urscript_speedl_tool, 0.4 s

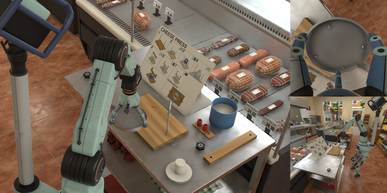R -17 1268 1345, 1 100 -1, -82 1 58, 142, tips 0 -87 143, 73 41 145, -73 41 144. Base. Camera 1388, 3 65 76, 100 -4 0

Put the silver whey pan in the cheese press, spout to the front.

speedl(in_tool([0.000, 0.000, 0.000, 0.00, 0.00, 0.00]), a=5)
rq_move(5)
set_thumb([0.000, 0.004, -0.002])
set_index([0.003, 0.000, -0.002])
set_middle([0.000, 0.000, 0.000])
set_base([0.022, -0.101, 0.120])
